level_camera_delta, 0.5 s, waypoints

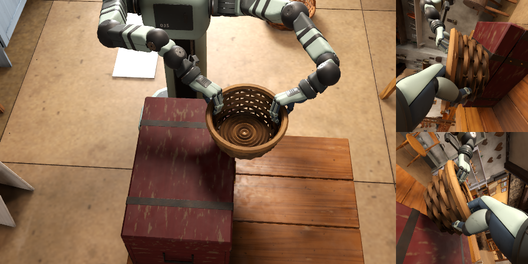R 28 1130 852, 20 92 -35, 82 -35 -45, 2, tips 13 27 104, 21 41 104, 2 44 105, -10 47 102. L 218 1147 820, -23 88 -42, 97 25 -1, 2, tips 14 -30 103, 17 -45 105, 3 -44 105, -11 -42 103. Camera 1521, -2 83 56, 100 2 0

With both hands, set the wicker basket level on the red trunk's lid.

R394509453499498500498t504527487i495488494m502491495r501492496 L394510457500498501498t499475487i499522487m501503498r501503499
